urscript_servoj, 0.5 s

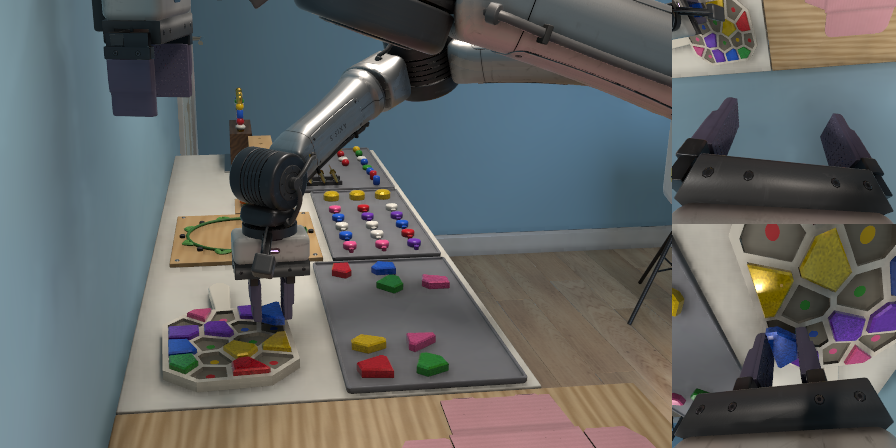R joints 88 27 -111 87 -91 68 -48, 563 -126 893, 0 1 -100, 95 32 1, 28. L joints 111 21 -98 70 108 -97 48, 614 120 1211, 0 0 -100, 0 100 0, 94. Torso joints 431. Base. Camera 333 907 1345, 13 -94 -31, -99 -14 0
servoj([1.5349, 0.4641, -1.9293, 1.5172, -1.5850, 1.1887, -0.8328]) # right
rq_move(179) # right
servoj([1.9398, 0.3686, -1.7059, 1.2143, 1.8928, -1.6916, 0.8415]) # left
rq_move(0) # left
set_torso([0.431])
set_base([0.000, 0.000, 0.0000])

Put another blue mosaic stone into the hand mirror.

servoj([1.5139, 0.4548, -1.9391, 1.5092, -1.6118, 1.1685, -0.8258]) # right
rq_move(201) # right
set_base([0.000, 0.000, 0.0001])
